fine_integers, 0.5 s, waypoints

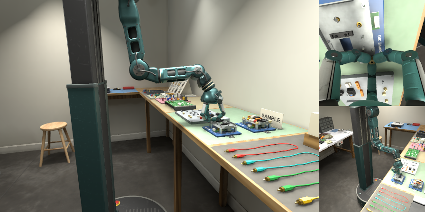R 443 -41 24, 0 0 -100, -90 44 0, 8, tips 0 -12 135, 11 6 135, -11 6 135. Base. Camera 154 -867 277, 5 98 -20, 100 -6 -2
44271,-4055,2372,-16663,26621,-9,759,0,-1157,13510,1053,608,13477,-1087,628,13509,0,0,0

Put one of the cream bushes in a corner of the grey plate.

44316,-4110,1422,-16658,26616,-9,0,0,-690,13213,481,282,13088,-341,259,13021,1,0,-3
